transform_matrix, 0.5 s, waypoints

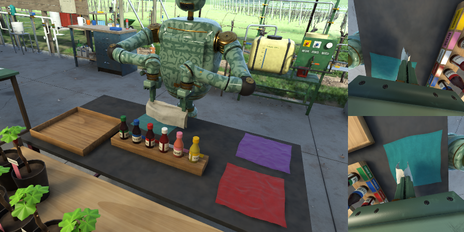R 364 -42 165, 0 0 -100, -100 -2 0, 2. L 362 159 162, -1 -1 -100, 100 1 -1, 2. Base. Camera 1285 589 666, -78 -41 -48, -49 87 5
right matrix: 0.023 -1.000 -0.003 0.364 -1.000 -0.023 0.004 -0.042 -0.005 0.003 -1.000 0.165; gripper: 0.002
left matrix: -0.012 1.000 -0.006 0.362 1.000 0.012 -0.009 0.159 -0.009 -0.006 -1.000 0.162; gripper: 0.002
base: 0.000 0.000 0.000

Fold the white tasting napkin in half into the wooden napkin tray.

right matrix: 0.019 -1.000 -0.006 0.363 -1.000 -0.019 0.003 -0.043 -0.003 0.006 -1.000 0.164; gripper: 0.000
left matrix: -0.012 1.000 -0.004 0.361 1.000 0.012 -0.005 0.159 -0.005 -0.004 -1.000 0.162; gripper: 0.000
base: 0.029 -0.141 -0.047
